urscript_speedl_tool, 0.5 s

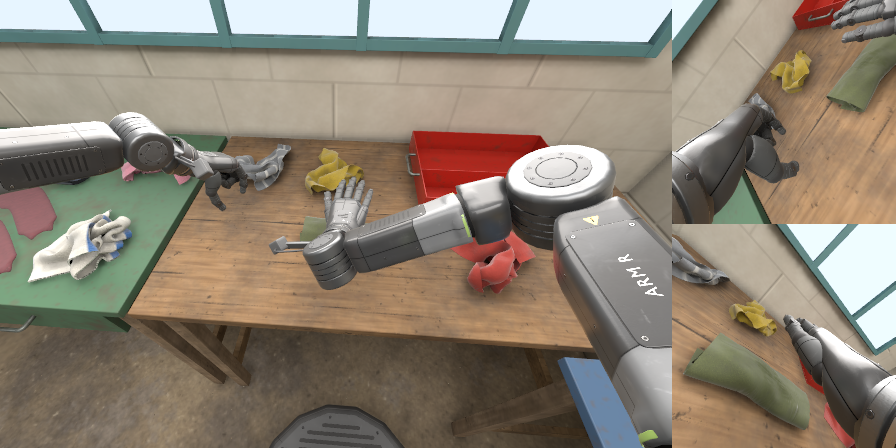R 21 492 427, 17 88 45, 12 -47 88, 29, tips 55 104 74, 27 143 97, 4 153 102, -18 144 98, -39 121 88. L -238 438 466, 0 100 0, -51 0 -86, 31, tips 15 -15 124, 15 -79 125, 6 -43 75, -10 -40 66, -22 -39 60. Base. Head 4 46. Camera 1372, 0 75 66, 100 0 0

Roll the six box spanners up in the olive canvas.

speedl(in_tool([0.006, 0.007, 0.125, -0.09, 0.13, 0.08]), a=5) # right
rq_move(177) # right
set_thumb([0.000, 0.000, 0.000]) # right
set_index([0.000, 0.000, 0.000]) # right
set_middle([0.000, 0.000, 0.000]) # right
set_ring([0.000, 0.000, 0.000]) # right
set_little([-0.001, 0.005, -0.005]) # right
speedl(in_tool([0.000, 0.000, 0.000, 0.00, 0.00, 0.00]), a=5) # left
rq_move(171) # left
set_thumb([0.000, 0.000, 0.000]) # left
set_index([0.000, 0.000, 0.000]) # left
set_middle([0.000, 0.000, 0.000]) # left
set_ring([0.000, 0.000, 0.000]) # left
set_little([0.000, 0.000, 0.000]) # left
set_base([0.000, 0.000, 0.000])
set_head([0.00, 0.00])
